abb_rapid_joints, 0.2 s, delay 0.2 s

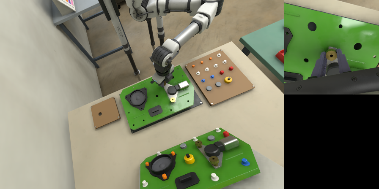R joints -54 94 85 123 84 91 87, 640 -57 58, 0 -1 -100, -40 92 -1, 25. Torso joints 629. Base. Camera 964 -179 705, -44 -2 -90, 37 91 -20
MoveAbsJ [-53.7,94.0,85.3,122.8,83.8,91.3,87.0], vmax, fine, tool0;
g_MoveTo 24.8;
Set_torso [628.9];
Set_base [0.0,0.0,0.0];

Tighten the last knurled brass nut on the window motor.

MoveAbsJ [-53.6,94.1,85.4,122.7,83.8,91.4,88.8], vmax, fine, tool0;
g_MoveTo 0.0;
Set_base [-0.1,0.0,0.0];
